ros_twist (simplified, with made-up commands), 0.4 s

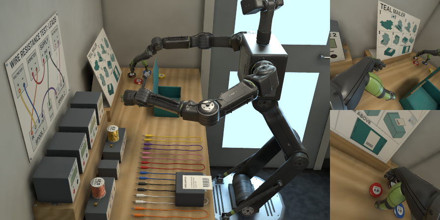R 659 -398 76, 4 -2 -100, 98 -19 5, 78, tips 15 0 124, 21 93 125, 4 93 125, -13 94 122, -28 95 107. L 628 85 168, -23 -75 -62, -96 29 1, 84, tips 15 3 125, 21 -96 126, 4 -96 126, -13 -97 122, -27 -97 106. Base. Camera 449 1630 1051, 2 -85 -53, -100 -2 0

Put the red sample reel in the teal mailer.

right_twist: {linear: {x: 0.019, y: -0.006, z: -0.063}, angular: {x: 0.03, y: 0.10, z: -0.04}}
right_gripper: {position: 0.078}
right_thumb: {thumb_x: 0.000, thumb_y: 0.000, thumb_z: 0.000}
right_index: {index_x: 0.000, index_y: 0.000, index_z: 0.000}
right_middle: {middle_x: 0.000, middle_y: 0.000, middle_z: 0.000}
right_ring: {ring_x: 0.000, ring_y: 0.000, ring_z: 0.000}
right_little: {little_x: 0.000, little_y: 0.000, little_z: 0.000}
left_twist: {linear: {x: 0.000, y: 0.000, z: 0.000}, angular: {x: 0.00, y: 0.00, z: 0.00}}
left_gripper: {position: 0.083}
left_thumb: {thumb_x: 0.000, thumb_y: 0.000, thumb_z: 0.000}
left_index: {index_x: 0.000, index_y: 0.000, index_z: 0.000}
left_middle: {middle_x: 0.000, middle_y: 0.000, middle_z: 0.000}
left_ring: {ring_x: 0.000, ring_y: 0.000, ring_z: 0.000}
left_little: {little_x: 0.000, little_y: 0.000, little_z: 0.000}
cmd_vel: {linear: {x: 0.000, y: 0.000}, angular: {z: 0.000}}
